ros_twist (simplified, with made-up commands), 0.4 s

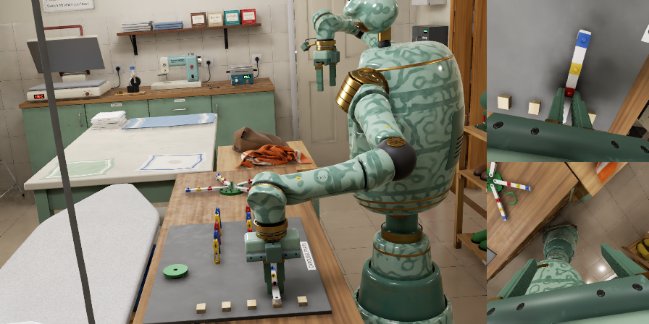R 298 -159 329, 0 0 -100, 0 -100 0, 110. L 98 702 29, -1 -1 -100, -86 -50 1, 13. Base. Camera -384 1638 598, 48 -84 -27, -87 -48 -7

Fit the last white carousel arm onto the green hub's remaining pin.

right_twist: {linear: {x: 0.000, y: 0.000, z: 0.000}, angular: {x: 0.00, y: 0.00, z: 0.00}}
right_gripper: {position: 0.110}
left_twist: {linear: {x: 0.005, y: -0.007, z: 0.100}, angular: {x: 0.00, y: 0.00, z: -0.05}}
left_gripper: {position: 0.000}
cmd_vel: {linear: {x: 0.000, y: 0.000}, angular: {z: 0.000}}
